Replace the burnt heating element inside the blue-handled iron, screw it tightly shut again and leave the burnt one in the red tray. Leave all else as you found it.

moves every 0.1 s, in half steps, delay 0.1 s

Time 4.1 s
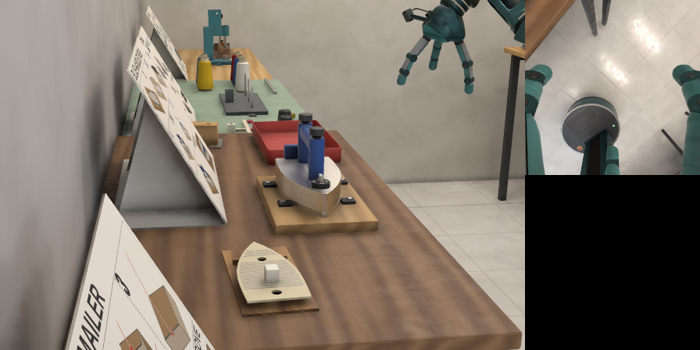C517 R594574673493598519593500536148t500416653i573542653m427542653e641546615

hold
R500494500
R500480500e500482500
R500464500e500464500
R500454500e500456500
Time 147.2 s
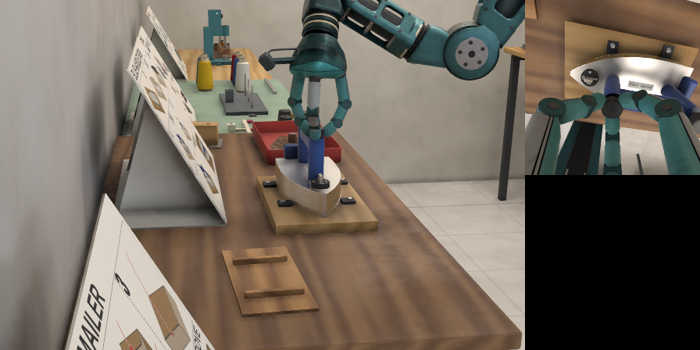C517 R520578563500600500527500596018t500482651i515509651m485508651e585546571

R500498500500578502500
R500498500500578502500
R500498500500578500500
R500498500500578500500
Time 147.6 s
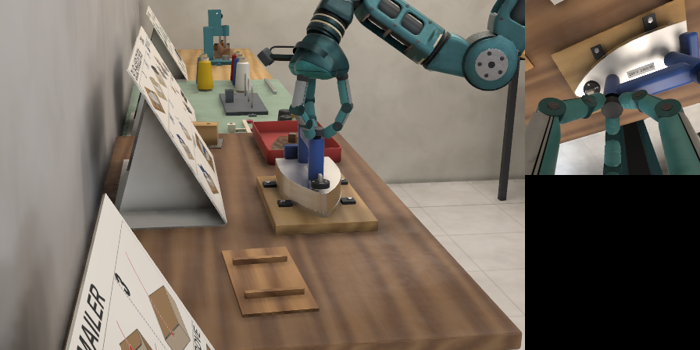C517 R520578563500600500575500566018t500482651i515509651m485508651e592550568

R500496500500574500500
R500496500500548502500
hold
hold
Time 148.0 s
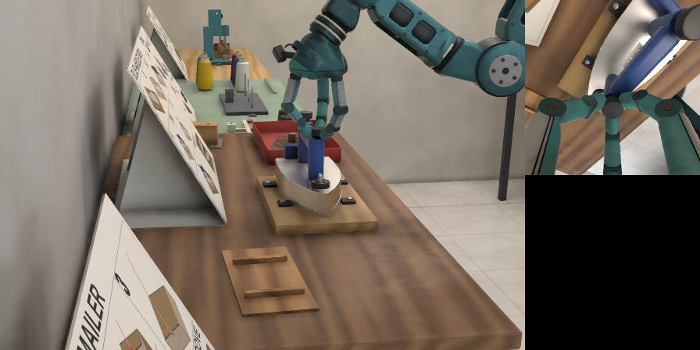C517 R520578563500600500597500524018t500483651i515509651m485508651e596552565

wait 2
Rt500517491i478487486m522487486
Rt500499500i499500500m501500500
Ri501500500m499500500
Rt500499500i501500500m499500500
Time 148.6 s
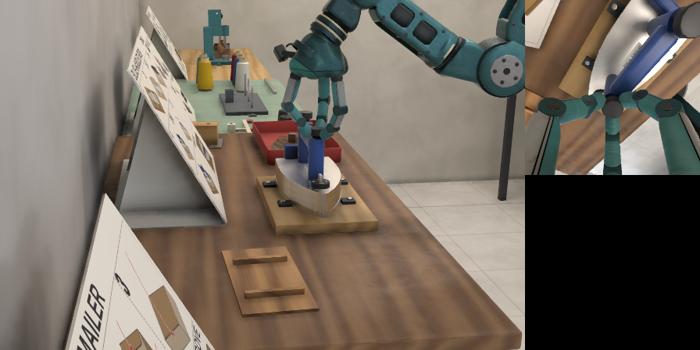C517 R520578563499600500597501523020t500482651i516509652m484509652e596552565

R500500500500502498500t500499499i501500499m500500499
Rt500498499i502501499m499501499
Rt500494501i505503500m495503500
Rm494503500
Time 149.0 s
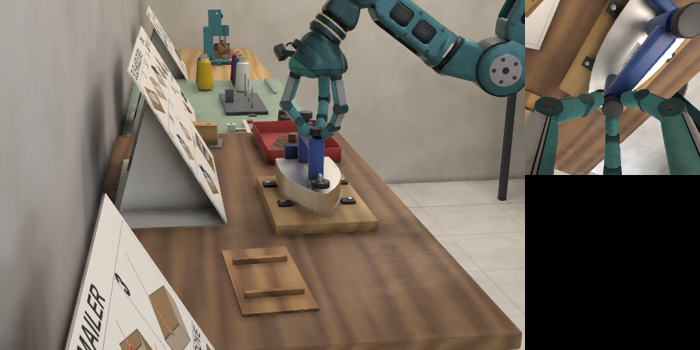C517 R520578563500600500598500522025t500479650i518510651m482510652e596552565

hold
Ri502501501
Rm500500501
hold
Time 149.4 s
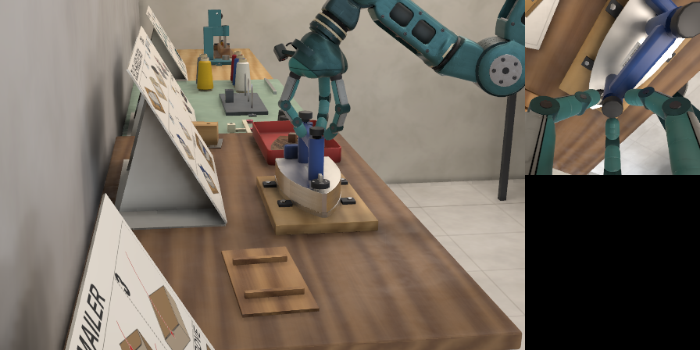C517 R520578563500600500598500522036t500474652i523513652m477514652e596552565

R500500500500482500500
R500500500500452500500
R500500502500430500500
R500500502500422500500
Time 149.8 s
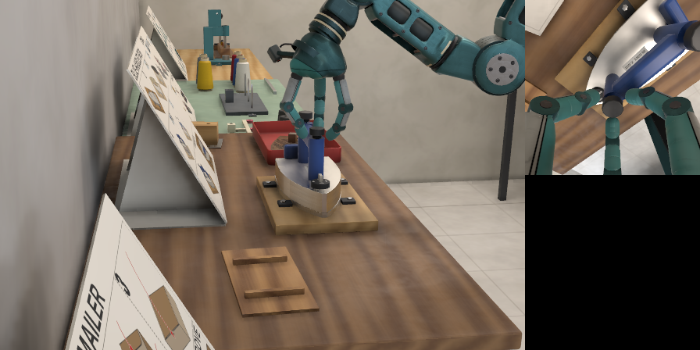C517 R520578563500600500590500545036t500474652i523513653m477513653e595551566

R500500500500422500500
R498500500500424500500
R498500500498424500500
R500500500498422500500
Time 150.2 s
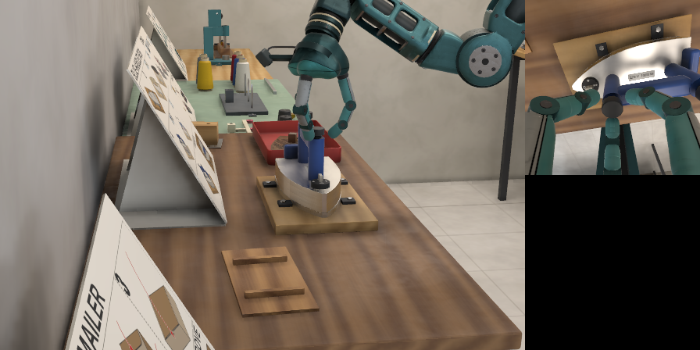C517 R520578563500600501549500587036t500474652i523513653m477513653e589549570

R500498502500440500500
R500498500500472500500
R500500500
hold
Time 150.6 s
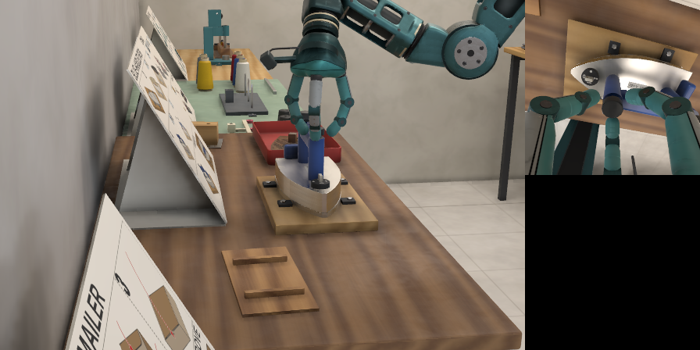C517 R520578563499600500516500599036t500474652i523513653m477513653e584546571

hold
Rt500504501i495497500m506497500
Rt500510501i490494500m510494500
Rt500511501i490494500m505497500
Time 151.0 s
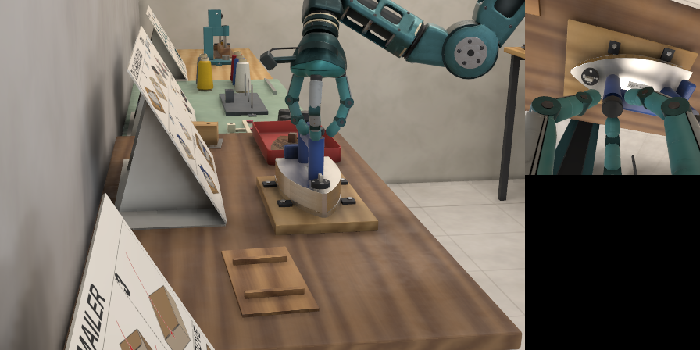C517 R520578563500600500517500599031t500476653i521512653m480512653e584546571

Rt500506499i495497499m506497499
Rt500508496i491495495m511494495
Rt500520488i476486483m526485483
Rt500530481i465480471m536479470
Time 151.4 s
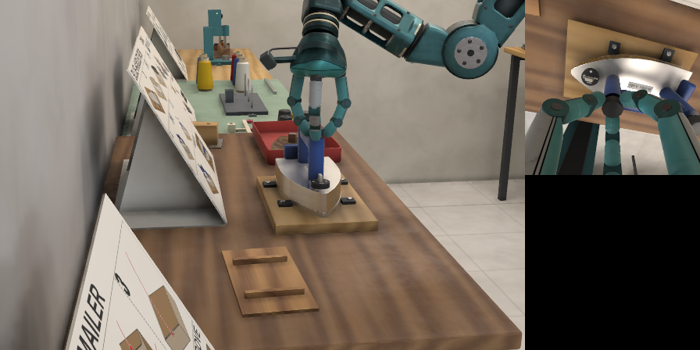C517 R520578563500600500517500599021t500481653i516509653m484509653e584545571

Rt500533478i461478466m540477465
Rt500534477i461477464m541477462
hold
R500498500500516500500t500534477i460477464
R500498500500548500500
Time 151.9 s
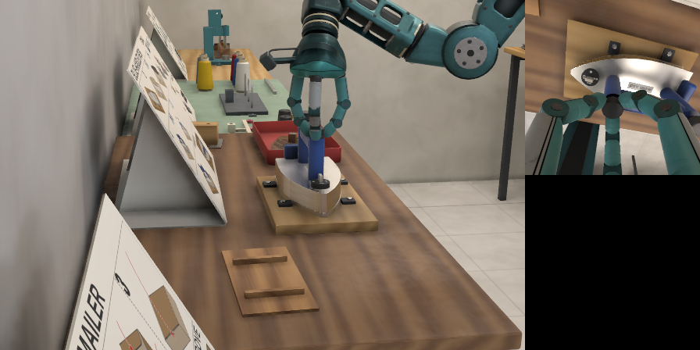C517 R520578563500600500518500598018t500483652i515509652m485509652e584546571

R500498500500570500500
R500498500500578500500
R500498500500582500500
R500498502500582500500
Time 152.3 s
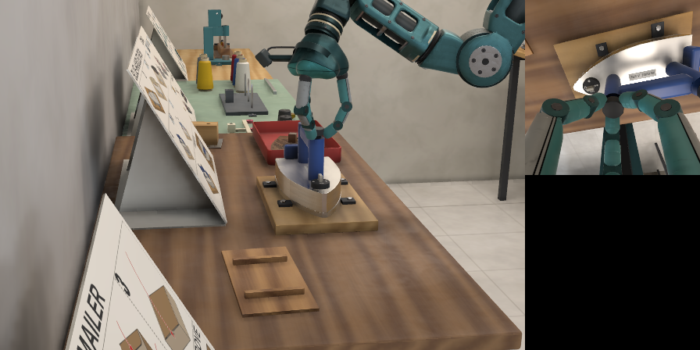C517 R520578563500600500563500577018t500483652i515509652m485509652e589549570

R502498500500582500500
R502500500500582502500
R502500502500564502500
R502500500500532500500
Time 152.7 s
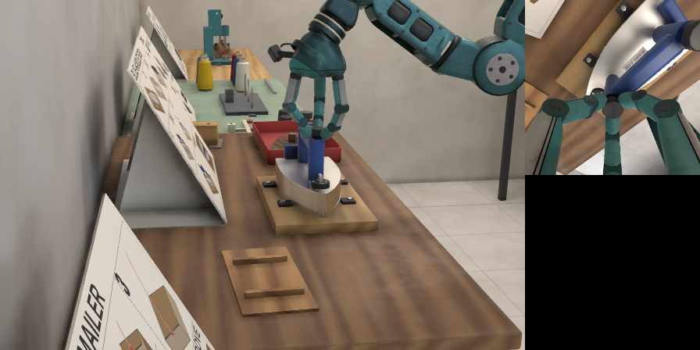C517 R520578563500600499595501530018t500483652i515509652m485509652e595551566

hold
hold
hold
hold
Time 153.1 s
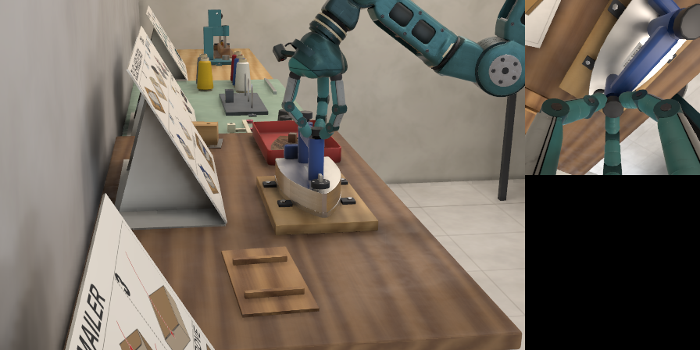C517 R520578563500600500597500524018t500483652i515509652m485509652e596552565

Rt500518491i476487485m524487485
Rt500501500i499500500m501500500
Rt500499500i501500500m499500500
Rt500499500m499501500
Rt500499499i501500499m499501499
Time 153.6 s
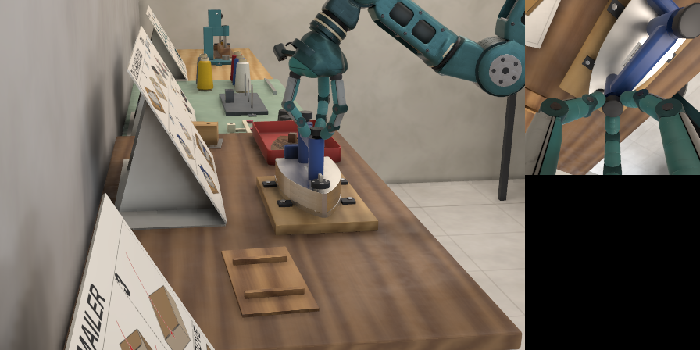C517 R520578563500600500597500523023t500481653i517510653m483510653e596552565

Rt500499499i502501499m498501499
Rt500492500i508504500m492504500
Rt500484499i511507500m488507500
Rt500485500i511506500m488507500
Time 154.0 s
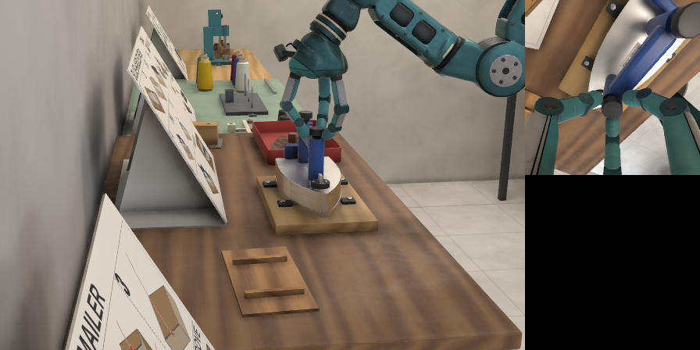C517 R520578563500600500598500522033t500475652i522513652m478513652e596552565

Rt500492500i507504500m493504500
hold
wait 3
R500498500
R500494500
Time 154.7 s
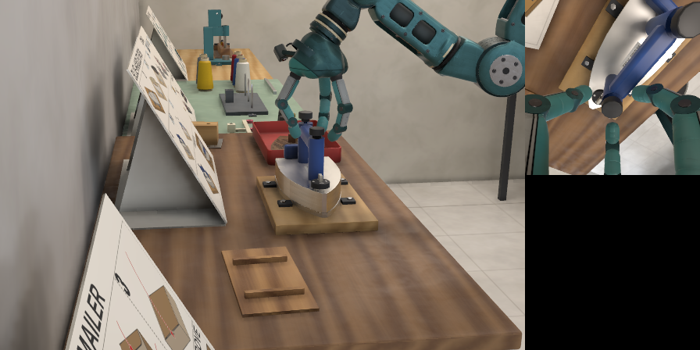C517 R520578563500600500598500522055t500464652i531518652m469518652e596552565

R500486500
R500476502
R499468514500496500500
R497468532500492500500
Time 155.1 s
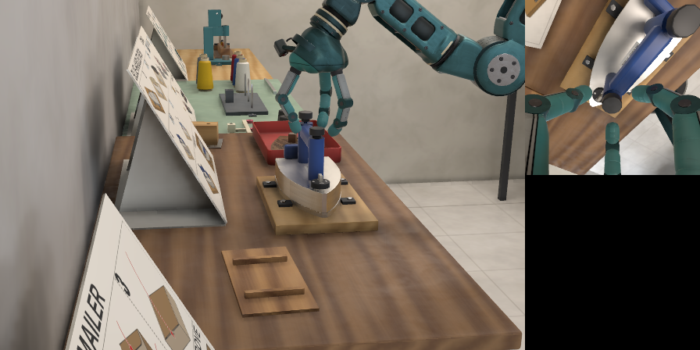C517 R520575563500600500598500522055t500464652i531518652m469518652e594551565

R497476555500486500500
R495486575500478500500
R494496585500476500500
R496502585500476500500
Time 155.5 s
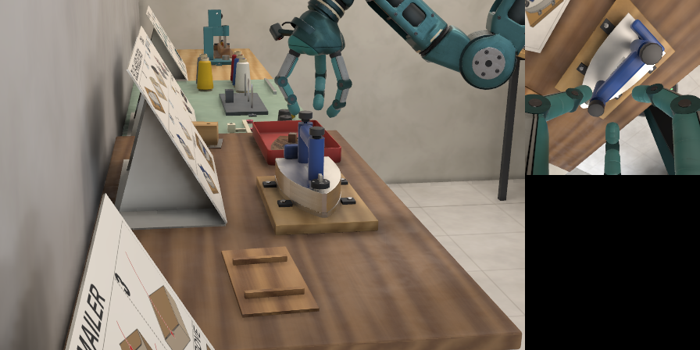C517 R520570574499600500594501533055t500464652i531518652m469518652e591549571

R497510573500480500500
R499522552500486500500
R505530532502492500500
R509530515502496500500
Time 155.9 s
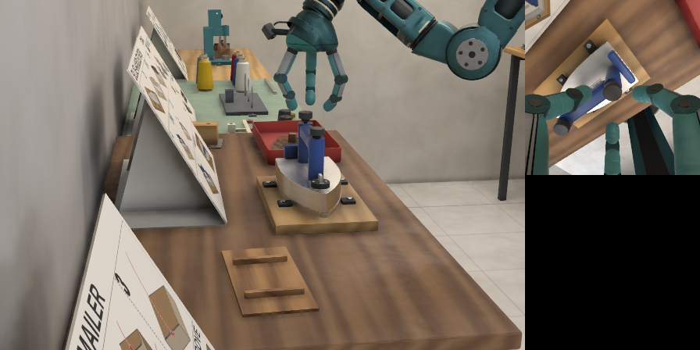C517 R519572590500600499589501546055t500464652i531518652m469518652e589547579

R513522509
R513512507
R513504507t500501500
R511504505t500503500
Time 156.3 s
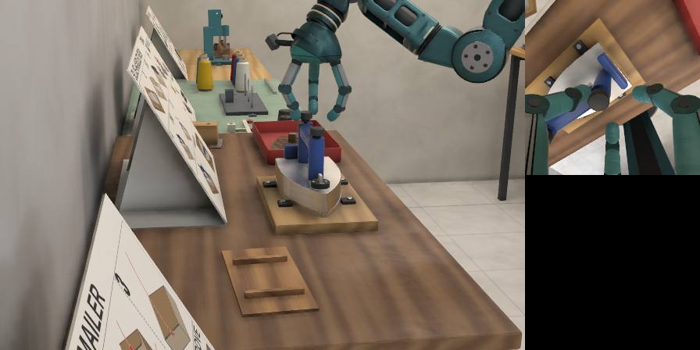C517 R521577593499600500588501548056t500462652i531518652m469518652e592549579

R509504505t500505500
Rt500507499
Rt500509499
hold
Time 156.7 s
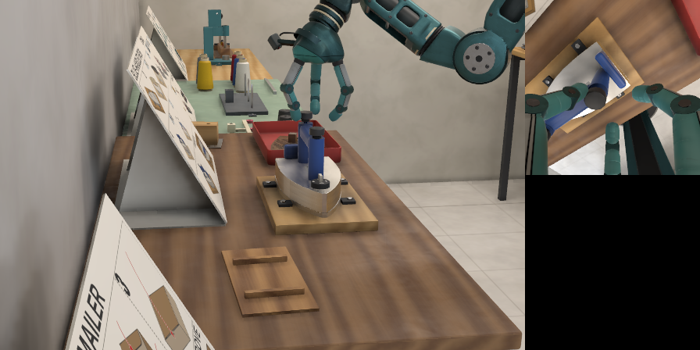C517 R522577593499600500588501548058t500459653i531518652m469518652e593549579

Rt500511498
R507504505t500511498
R505504512t500512498
R506504518t500513497
R508504521t500514497
R514504519
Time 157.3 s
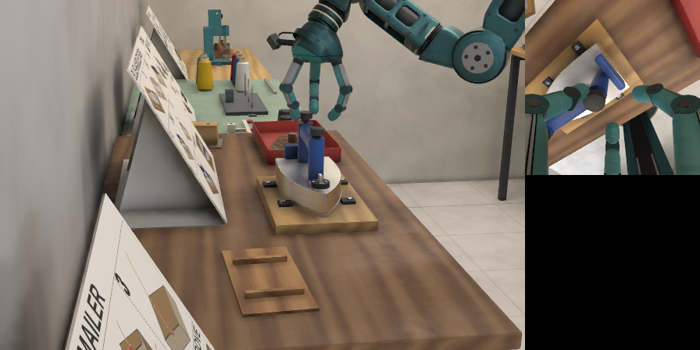C517 R521577594498600500587501548057t500460653i531518652m469518652e592549580

R520504516t500515497
R523504510t500516496
R524504502
R522502494t500505498
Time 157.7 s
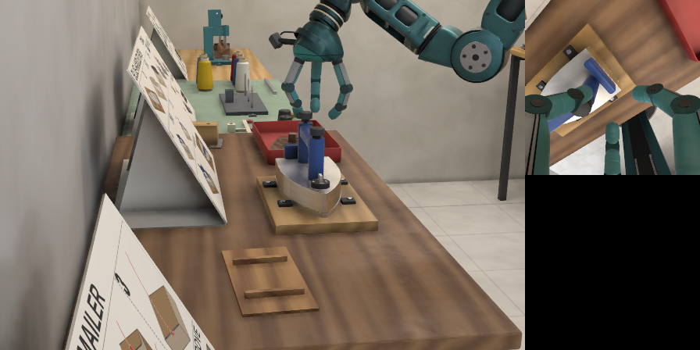C517 R523577599499600500588501547051t500469652i531518652m469518652e593549581

R517500492t500498501
R511500491t500494502
R509500491t500492502
R507502489t500491502
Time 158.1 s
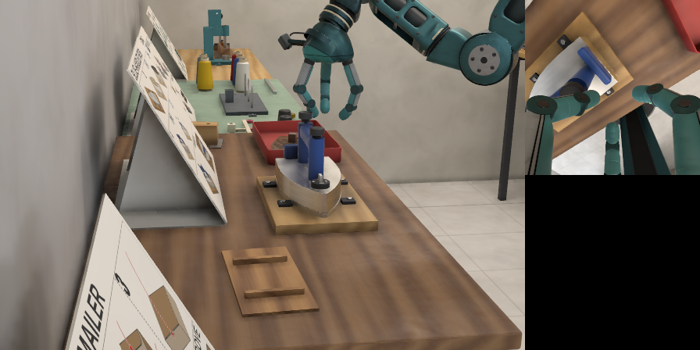C517 R527577597499600500588500548048t500474650i531518652m469518652e596550580

R505502486t500490502
R500502480t500489503
R496502478t500489503
R490502481t500487503
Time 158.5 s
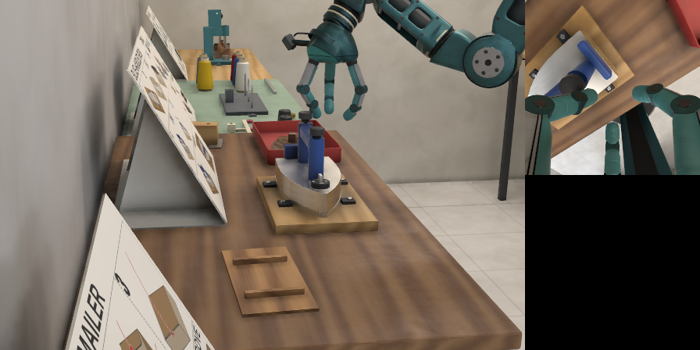C517 R529577596499600500588500548050t500471650i531518652m469518652e597551579

R484502483t500486503
R479504490t500485503
R475504494t500484503
R472504501t500483503
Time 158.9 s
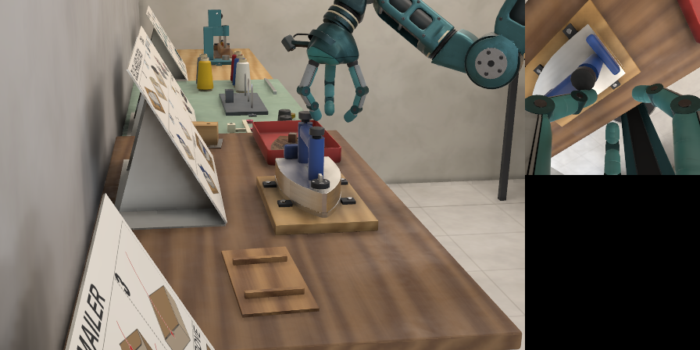C517 R528577592500600500587500549050t500470651i531518652m469518652e597551578

R472502507t500486502
R477502514t500492501
R485502515t500499500
R493498513t500508499
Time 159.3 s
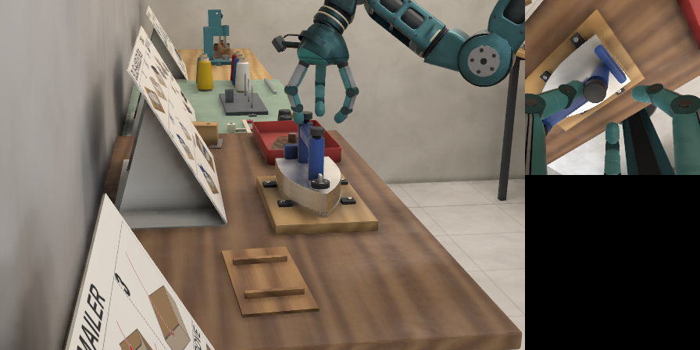C517 R524578592500600500587500549062t500453654i531518652m469518652e594550579

R497496510t500511499
R499498512t500512498
R501500516t500513498
R506500518t500514497
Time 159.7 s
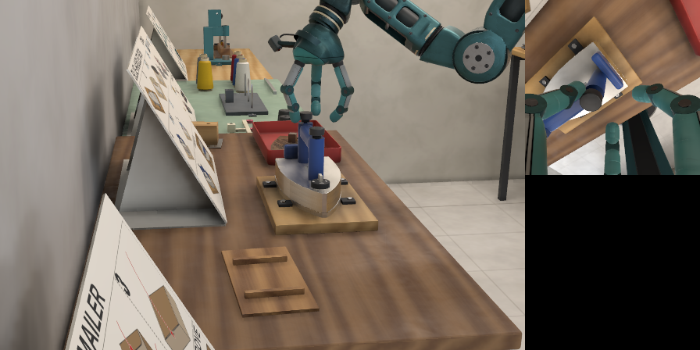C517 R522577594500600500588500548060t500455654i531518652m469518652e592549580

R514500517t500515497
R519500512t500515497
R523500506t500516496
R526498496t500514496
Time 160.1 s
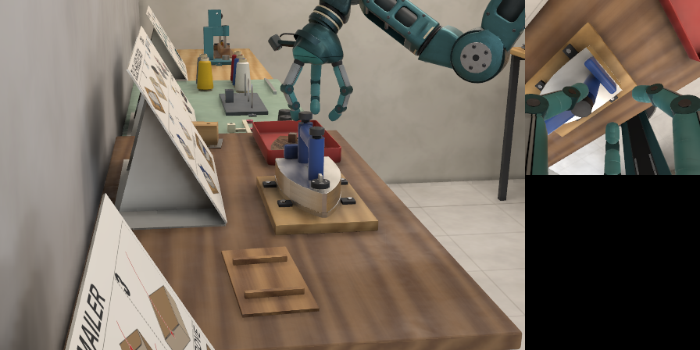C517 R522578598499600500588501547057t500460653i531518652m469518652e593549581

R523498490t500507498
R517500488t500502500
R511500489t500497501
R507502489t500495502
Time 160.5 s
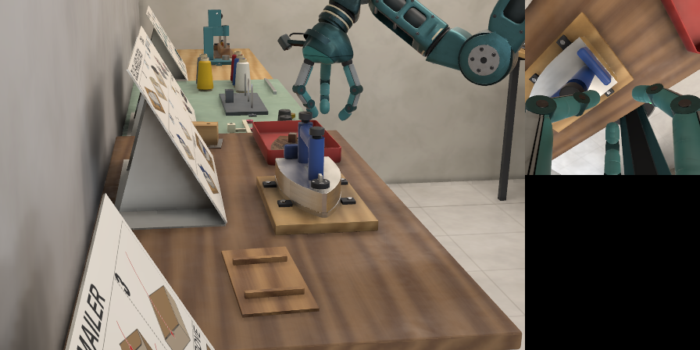C517 R527577597499600500588500548048t500474650i531518652m469518652e596550580

R503502488t500493502
R501502486t500491502
R498502482t500490503
R492502481t500488503
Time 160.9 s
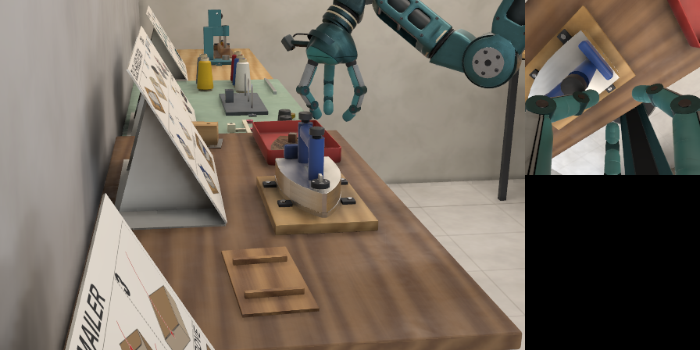C517 R529577595499600500588500548049t500473650i531518652m469518652e597551579

R486502483t500487503
R481502490t500486503
R478502496t500485503
R474502500t500483503
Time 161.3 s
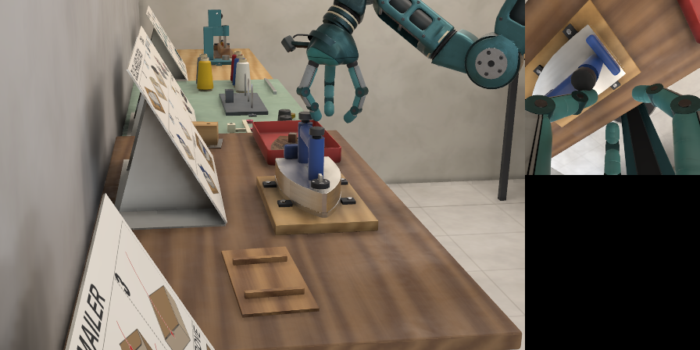C517 R528577592500600500588500548050t500471651i531518652m469518652e597551578

R471502507t500483503
R473502513t500487502
R480502518
R489502513t500500501
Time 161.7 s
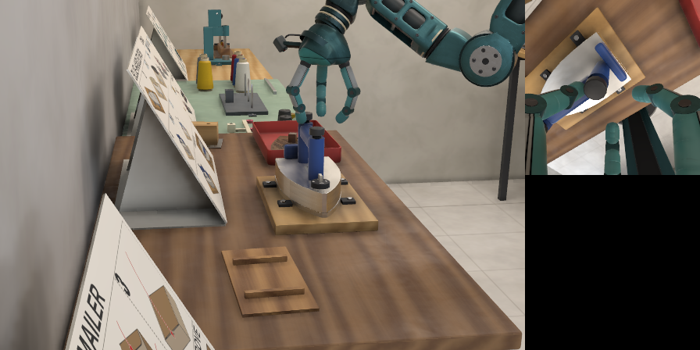C517 R524577592500600500587500549061t500454654i531518652m469518652e594550578

Rt500508499
Rt500510498
R502498498t500511498
Rt500511498
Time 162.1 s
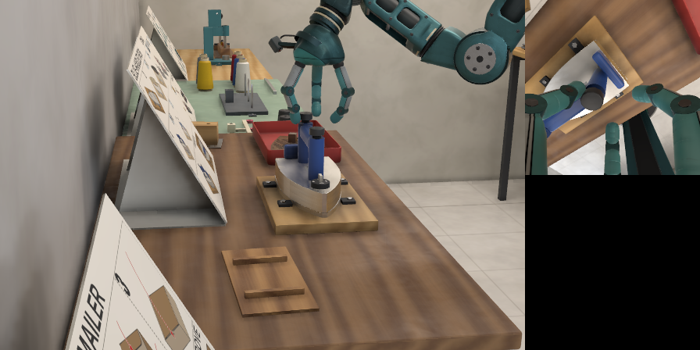C517 R523578593500600500588500548060t500455654i531518652m469518652e593549579

R503498506t500512498
R503498512t500512497
R505498516t500512497
R508498517t500513497
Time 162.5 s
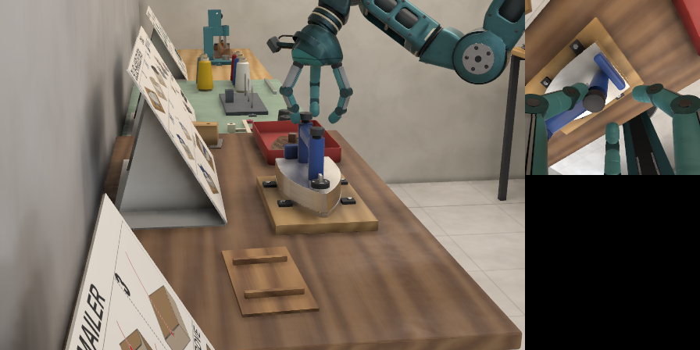C517 R522578594500600500588500548058t500458653i531518652m469518652e593549579

R512498517t500515497
R518498516t500516496
R521498512t500516496
R524500504t500516496
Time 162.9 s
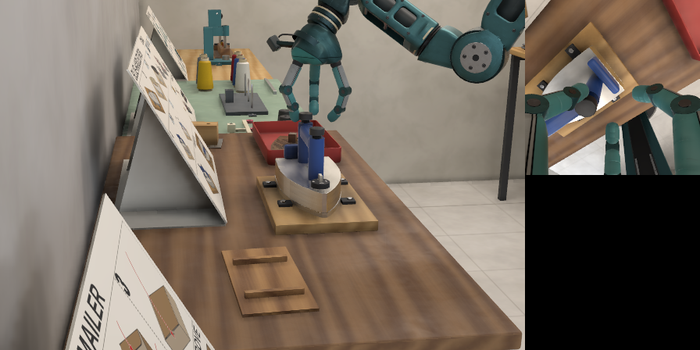C517 R522578597499600501588500548057t500460653i531518652m469518652e593549581

R526498496t500513496
R521498492
R513500491t500498501
R509502491t500491503
